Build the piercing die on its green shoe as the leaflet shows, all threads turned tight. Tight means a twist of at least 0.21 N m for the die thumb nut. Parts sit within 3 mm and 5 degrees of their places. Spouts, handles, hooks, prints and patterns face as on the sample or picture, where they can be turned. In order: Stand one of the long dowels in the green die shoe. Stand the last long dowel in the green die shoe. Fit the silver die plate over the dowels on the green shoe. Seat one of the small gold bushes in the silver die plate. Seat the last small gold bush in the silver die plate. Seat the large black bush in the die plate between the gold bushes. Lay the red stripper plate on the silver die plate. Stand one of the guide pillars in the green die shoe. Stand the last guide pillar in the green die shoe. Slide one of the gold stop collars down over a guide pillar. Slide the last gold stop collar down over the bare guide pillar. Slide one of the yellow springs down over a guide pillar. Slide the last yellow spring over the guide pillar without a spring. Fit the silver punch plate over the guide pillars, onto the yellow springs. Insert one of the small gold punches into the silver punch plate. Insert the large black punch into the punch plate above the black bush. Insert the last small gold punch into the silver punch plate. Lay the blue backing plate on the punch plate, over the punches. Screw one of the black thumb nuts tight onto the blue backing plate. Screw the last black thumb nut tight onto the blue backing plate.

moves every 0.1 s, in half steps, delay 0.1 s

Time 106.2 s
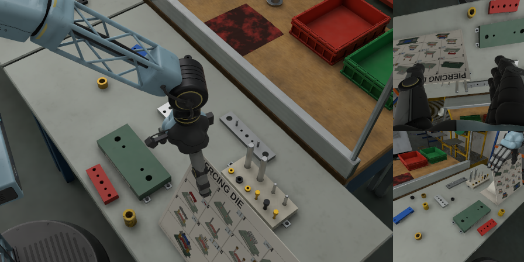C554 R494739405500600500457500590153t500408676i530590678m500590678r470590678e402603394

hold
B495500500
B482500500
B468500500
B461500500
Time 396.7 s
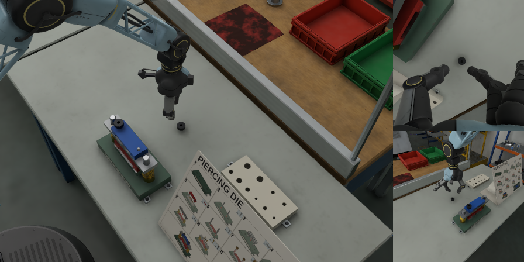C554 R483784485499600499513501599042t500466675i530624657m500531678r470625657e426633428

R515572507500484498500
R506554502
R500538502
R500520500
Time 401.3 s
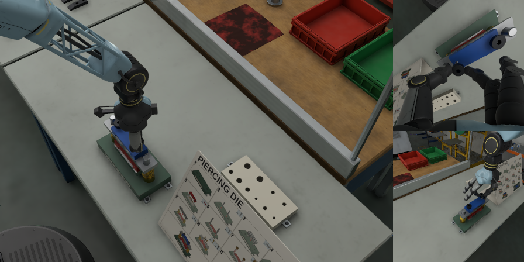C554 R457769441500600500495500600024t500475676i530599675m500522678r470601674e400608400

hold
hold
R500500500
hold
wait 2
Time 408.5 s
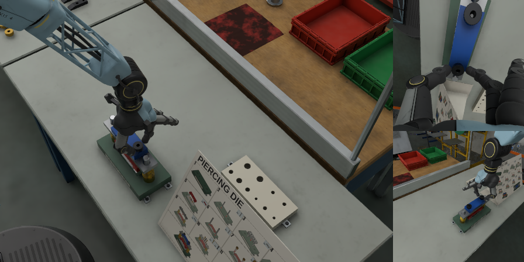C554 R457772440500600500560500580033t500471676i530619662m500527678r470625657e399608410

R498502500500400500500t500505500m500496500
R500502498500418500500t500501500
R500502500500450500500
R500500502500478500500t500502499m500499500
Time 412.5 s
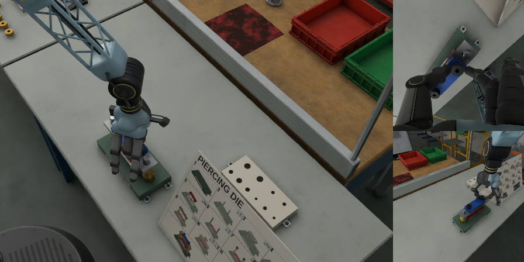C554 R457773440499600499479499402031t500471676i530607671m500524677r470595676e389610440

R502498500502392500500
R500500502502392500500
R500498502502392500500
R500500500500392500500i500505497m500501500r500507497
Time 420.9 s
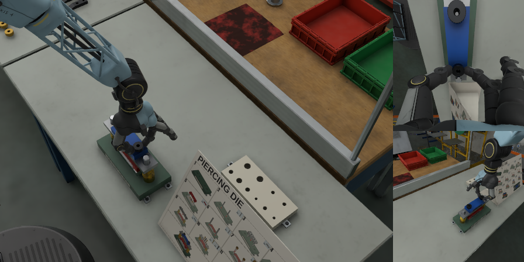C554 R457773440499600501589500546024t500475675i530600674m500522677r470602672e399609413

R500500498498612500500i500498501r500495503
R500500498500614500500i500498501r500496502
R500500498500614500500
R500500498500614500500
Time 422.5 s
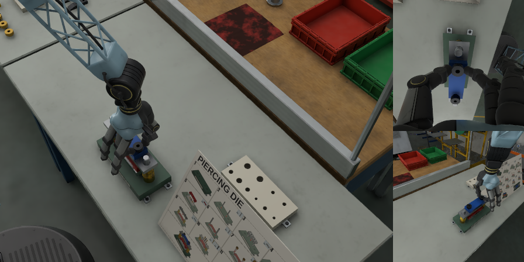C554 R457773440500600500418500443026t500473676i530598675m500522678r470595676e387613448

R498498498500488500500t500500499m500501499
R500498496500456502500t500499500m500502500
R500500498500428502500t500499499m500502500
R500500500500408500500
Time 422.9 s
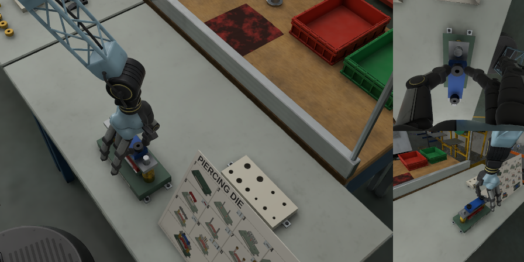C554 R457773440500600500426499433030t500471676i530598675m500524677r470595676e387613448

R500500500502396500500
R500498500502392500500
R502500500502392502500t500501500
R502500502500392500500
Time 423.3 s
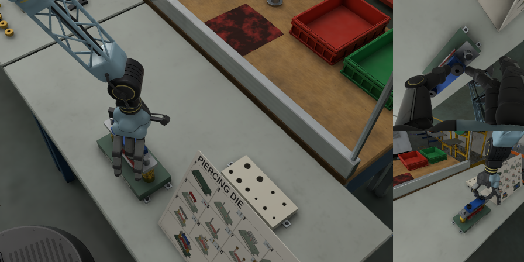C554 R457773440500600500488500401031t500470675i530598675m500525677r470595676e390610439

R502498502502392500500
R502498502502390500500i500506497m500501500r500507497
R502498500502388500500i500514491m500502500r500518490
R500500500500388500500i500515491r500519489
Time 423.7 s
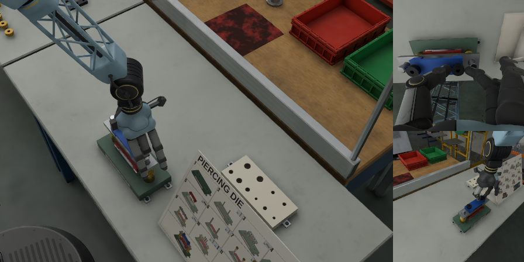C554 R457773440500600500560500420031t500471675i530601674m500525677r470599674e393609430

R500500502500388500500t500500501i500514490r500516489
R500500502500388500500i500512491r500511492
R502498502502386500500i500505496r500509493
R500498500502386500500r500506495
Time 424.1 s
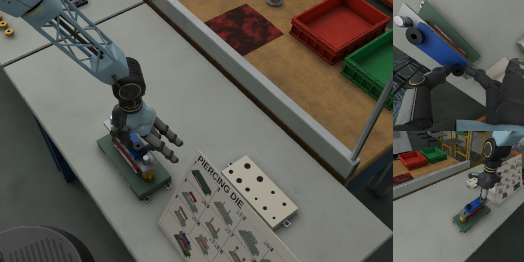C554 R457773440500600500599500486032t500471676i530616664m500527678r470619662e395608422

R500500500500388500500i500505496r500504497
R498500500500388500500i500505496
R498500502500388500500i500505495r500501499
R498500500500388500500
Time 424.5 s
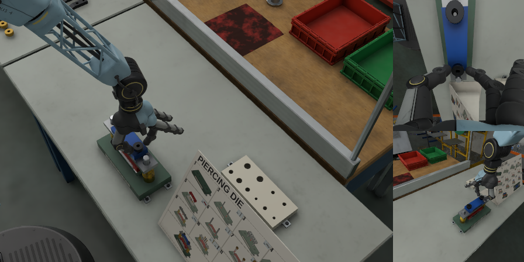C554 R457773441500600500580500561032t500471676i530622660m500527678r470624657e398608414

R500500500500388500500i500502498
R500502500500394500500t500504500m500498501r500501499
R500502500500410500500t500505500m500496501e518506457
R498502500500436500500t500501500
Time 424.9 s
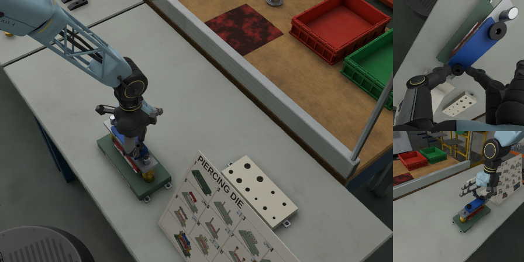C554 R457773440500600500516500599031t500472676i530625657m500526678r470624657e401609406

R500502500500468500500t500502499m500498499r500500501
Rt500506498i500496504m500494497r500496504
Rt500511496i500493506m500488495r500493506
Rt500512496i500493506m500485495r500491508
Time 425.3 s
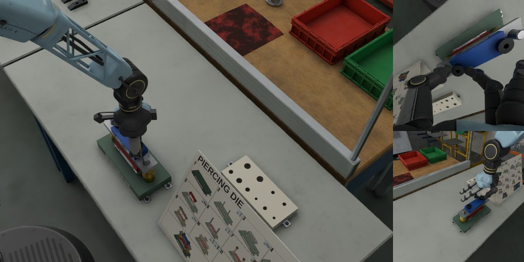C554 R457773440500600500495500600026t500473676i530623659m500522677r470623659e403610402

R500498500502504500500t500513496i500492506m500485495r500492507
R500498502500526500500i500492506r500492506
R500500500500554500500i500492506r500493505
R502500502500582500500i500492505r500495503
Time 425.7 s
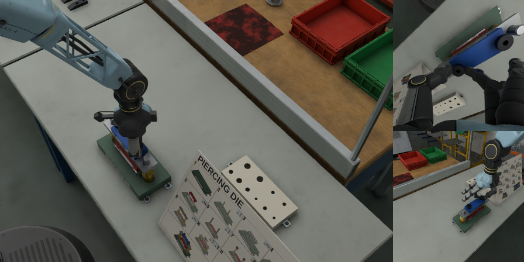C554 R457773440500600500506500600024t500475676i530613666m500522677r470611668e402610402

R502500500500600500500i500492505
R502500500500610500500i500493504
R502500502500614500500t500511496i500493504r500504498
R502500500500614500500
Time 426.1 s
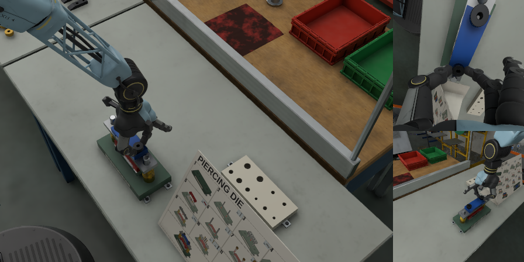C554 R457773440500600500568500573024t500475676i530604672m500522677r470603673e400609410

R502500500500614500500i500495502
R502500500500614500500
R500500500500614500500i500497501r500499500
R500500498500612500500i500496502
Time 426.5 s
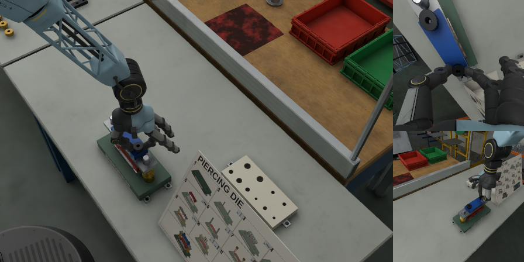C554 R457773440500600500600500502024t500475676i530598675m500522677r470608670e397608418

R500500498500612500500r500498501
R500500498500612502500r500495503
R500500498500614502500
R498500498498614500500
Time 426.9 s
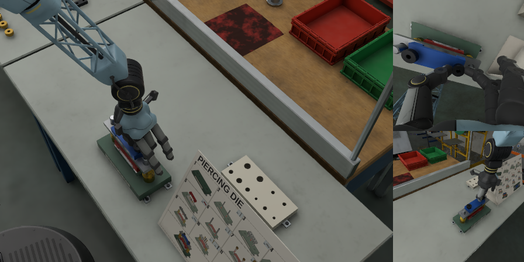C554 R457773440499600501573501431024t500475676i530595677m500522677r470604673e394609426

R498500498498612500500
R498500498498612500500
R498500498498612500500
R496500498498614500500e484508543
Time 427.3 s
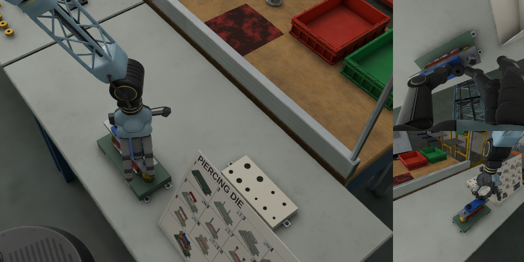C554 R457773440500600500502500400024t500474676i530594677m500521677r470601674e391610436

R496500498498612500500
R498500498500608500500t500510497m500488496
R498500498498594500500t500504499m500496499
R498500498498578500500t500501500m500501500
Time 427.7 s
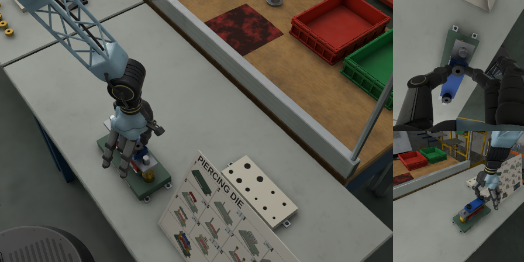C554 R457773440500600500432500426024t500474676i530594677m500521677r470601674e389612445

R498500498498546500500t500499500
R498498498500514500500m500501500
R498498498500478500500t500499500m500501500
R500498498500448500500m500502500
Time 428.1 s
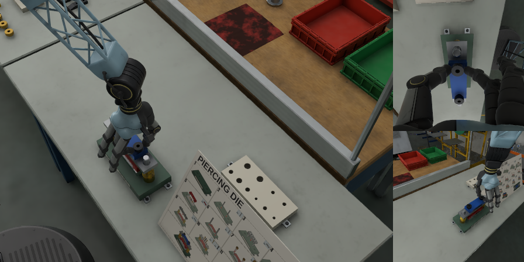C554 R457773440499600500416499447028t500472676i530594677m500523677r470601674e387613450

R500500500500420500500t500500499
R500500498502402500500t500500499
R500500500502394500500
R502498500502392500500
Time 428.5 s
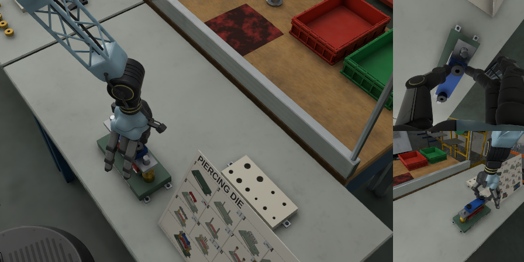C554 R457773440500600500458500409031t500471676i530594677m500525677r470601674e389611443

R502498500500390500500
R502500500500388500500
R502500500500388500500i500502499r500502499
R502498502502388500500i500504498r500503498
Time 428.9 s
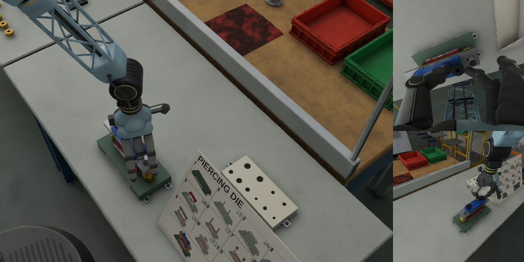C554 R457773440500600500533500405031t500471675i530594677m500525677r470601674e392609434

R500498502502388502500
R500498502500388502500i500511494m500501500r500508495
R500500502500388500500i500517490m500502500r500514491
R502500502502388500500i500518489r500514490
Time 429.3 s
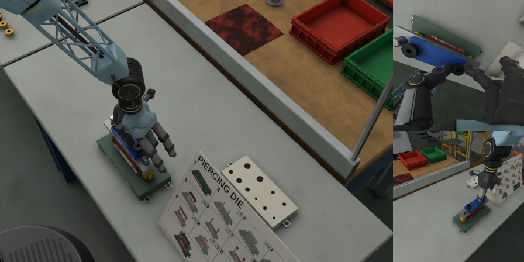C554 R457773440499600500590500456031t500471675i530602673m500525678r470607670e394609426

R500500500502388500500i500515490r500510492
R500500500502388500500t500500501i500511492r500505496
R498500502500386500500i500507494r500508493
R498500500500386500500r500509492
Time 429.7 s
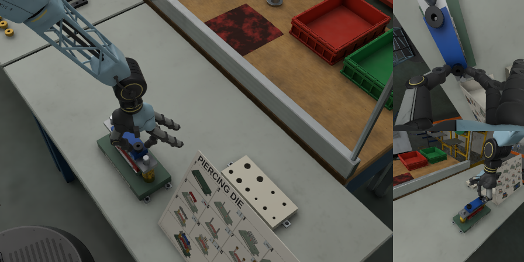C554 R457773441500600500595500532033t500471676i530622660m500527678r470618663e397608417

R500500500500388500500i500503497r500505496
R500500500500388500500i500504496r500505496
R500500500500388500500t500502500i500504497r500503497
R498500500500400500500t500505500m500497501
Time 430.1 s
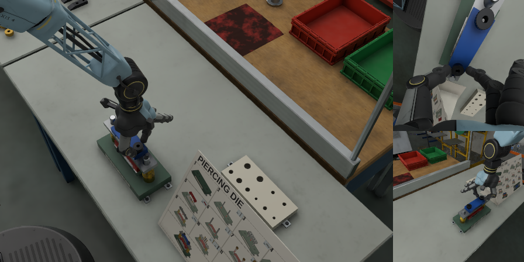C554 R457773441500600500543500590033t500471676i530622660m500527678r470624658e400609409

R498502500502418500500m500496501
R500502500502450500500t500501499m500496500
R500502500500478500500t500503499i500499500m500498499
R500500502t500507498i500495504m500493497r500500499
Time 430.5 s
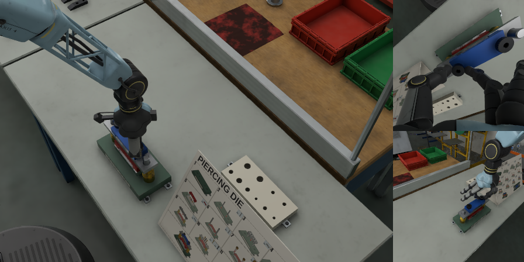C554 R457773440500600500495500600028t500473676i530624657m500524678r470621660e402610403

Rt500511497i500493506m500487495r500496503
Rt500512496i500492506m500485495r500493505
R500500502500512500500t500513496i500492506m500485495r500494504
R500500502500536500500i500492506r500497502
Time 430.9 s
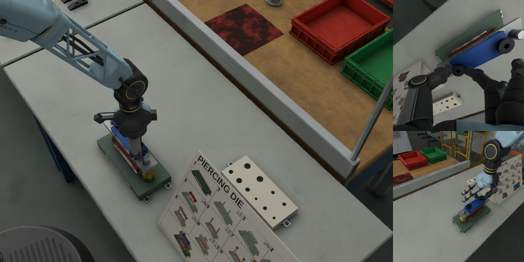C554 R457774440500600500495500600024t500475676i530616663m500522677r470611668e402610403

R500500502500566500500i500492505m500485495r500499500
R502500500500592500500i500492505
R502500500500608500500i500492505r500502498
R502500500500614500500i500492505
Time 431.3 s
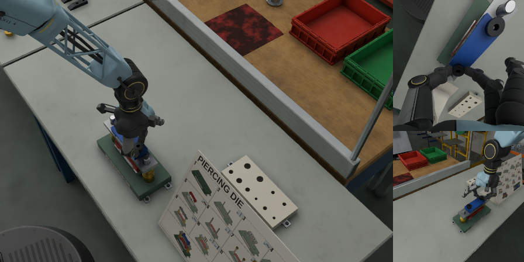C554 R457774440500600500542500591024t500475676i530607670m500522677r470603673e401609407

R502500500500614500500i500492504r500505497
R502500500500614500500i500492504
R502500500500614500500
R502500500500614500500
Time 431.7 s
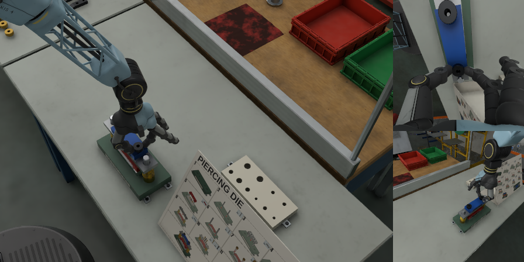C554 R457774440500600500594500533024t500475676i530597675m500522677r470606671e398609416

R500500498500612500500
R500500498500612500500e487502535
R500500498498614500500
R500500498498614500500
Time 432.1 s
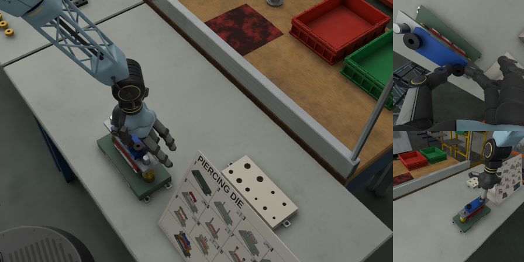C554 R457774440500600501590501457024t500475676i530596676m500522677r470608670e395609423

R500500498498614500500
R498500496500612500500
R498502498500612500500
R498502498498612500500
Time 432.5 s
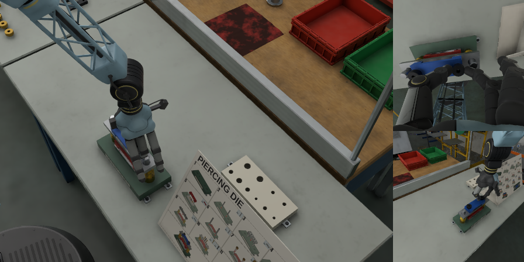C554 R457774440500600500533501406024t500475676i530596676m500522677r470608670e393609432

R498500498498614500500
R496500498498612500500
R496500496500610500500
R496500498498602500500t500507498i500499500m500491497
